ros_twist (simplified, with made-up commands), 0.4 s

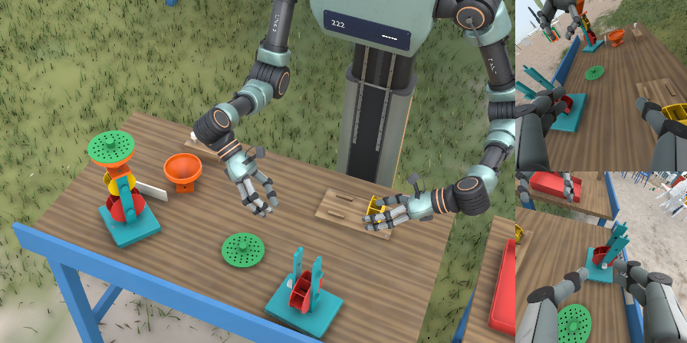R 554 -57 1011, 23 77 -60, 93 2 37, 34, tips 0 -27 146, 12 25 147, -12 25 147. L 417 172 962, 22 -85 -47, -93 -4 -35, 101, tips 0 59 145, 12 -58 146, -12 -59 146. Base. Camera 1436 380 2153, -61 -32 -72, -46 89 -1

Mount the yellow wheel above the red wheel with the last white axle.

right_twist: {linear: {x: -0.140, y: -0.175, z: -0.060}, angular: {x: -0.64, y: -0.09, z: 0.13}}
right_gripper: {position: 0.034}
right_thumb: {thumb_x: 0.000, thumb_y: 0.000, thumb_z: 0.000}
right_index: {index_x: 0.000, index_y: 0.000, index_z: 0.000}
right_middle: {middle_x: 0.000, middle_y: 0.000, middle_z: 0.000}
left_twist: {linear: {x: -0.084, y: 0.020, z: -0.072}, angular: {x: -0.04, y: 0.03, z: 0.00}}
left_gripper: {position: 0.101}
left_thumb: {thumb_x: 0.000, thumb_y: 0.000, thumb_z: 0.000}
left_index: {index_x: 0.000, index_y: 0.000, index_z: 0.000}
left_middle: {middle_x: 0.000, middle_y: 0.000, middle_z: 0.000}
cmd_vel: {linear: {x: 0.000, y: 0.000}, angular: {z: 0.000}}
